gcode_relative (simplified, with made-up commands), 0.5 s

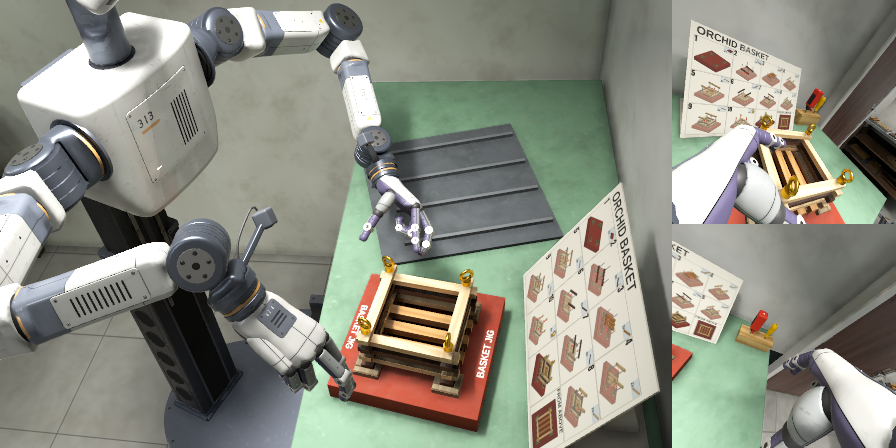R 598 -303 429, 0 0 -100, 100 0 0, 96, tips 15 -12 123, 23 106 124, 6 106 125, -10 40 71, -22 39 64. L 487 132 201, 11 -89 -44, -99 -11 -1, 96, tips 15 12 123, 23 -101 126, 6 -106 125, -10 -41 66, -22 -40 59. Base. Camera 968 -679 1198, -43 57 -70, 86 49 -12

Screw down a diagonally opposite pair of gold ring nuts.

T1 G91 G1 X-3.2 Y8.7 Z-6.0 A0.0 B0.6 C-2.2 S80.9
T1 M100 (thumb) 0.2 10.7 0.9
T1 M100 (index) 1.1 -15.1 1.1
T1 M100 (middle) -0.1 -12.0 0.0
T1 M100 (ring) -0.2 0.3 -1.6
T2 G91 G1 X-0.7 Y6.8 Z8.5 A0.0 B0.0 C0.0 S75.4
T2 M100 (thumb) 0.0 -17.2 2.1
T2 M100 (index) -0.4 13.2 1.7
T2 M100 (middle) 0.1 13.2 1.0
